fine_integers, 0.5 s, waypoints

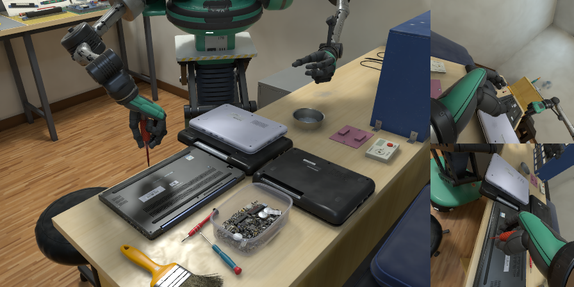R 528 -229 95, 13 -12 -98, -37 91 -17, 10, tips 16 33 124, 23 59 126, 6 56 125, -10 43 56, -22 42 51. L 363 211 207, 37 -93 -2, -93 -36 -3, 42, tips 15 -18 124, 23 -75 126, 6 -75 125, -10 -40 66, -21 -39 60. Base. Camera 1373 -137 584, -85 8 -51, 11 99 -2
52830,-22884,9510,-5933,29698,-2261,960,1597,3281,12432,2331,5876,12556,576,5606,12515,-984,4349,5584,-2158,4229,5051,36324,21103,20681,14879,-10493,14887,4179,1451,-1808,12449,2323,-7485,12555,588,-7489,12541,-1017,-4043,6611,-2140,-3876,5964,0,0,0

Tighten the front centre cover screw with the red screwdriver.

52693,-22925,9478,-15793,25420,-1473,152,1817,4863,11917,2123,4846,12153,579,5315,12395,-994,4358,5571,-2118,4236,5049,36307,21061,20644,14873,-10494,14887,4202,1455,-1816,12451,2321,-7490,12553,586,-7495,12537,-1022,-4052,6563,-2108,-3878,5962,-5,18,8
